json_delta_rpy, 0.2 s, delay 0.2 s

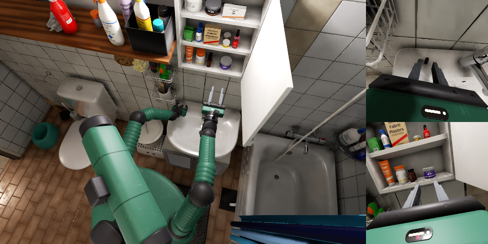R 699 47 1394, 91 41 5, 41 -91 1, 38. L 738 310 864, 69 15 -71, 21 -98 0, 30. Base. Camera 113 -209 2321, 32 28 -91, 62 -79 -2

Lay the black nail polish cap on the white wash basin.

{"left": {"position": {"x": -15.6, "y": -3.1, "z": 16.4}}}
